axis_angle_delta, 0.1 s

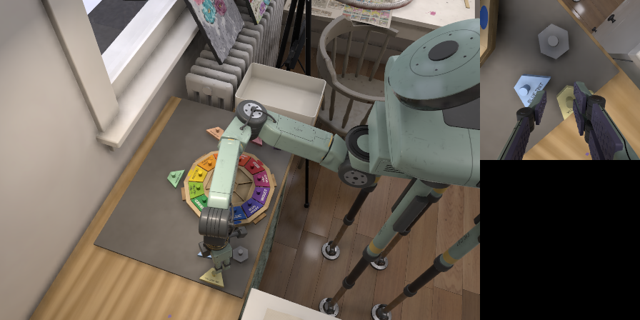R 602 319 79, -1 -1 -100, -56 83 0, 38. Base. Camera 492 725 1172, 8 -57 -82, -99 -16 2

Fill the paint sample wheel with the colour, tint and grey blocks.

position: 0.7 2.5 -1.1; rotation: 0.75 -0.66 -0.02 0.7
base: 0.0 0.0 0.0
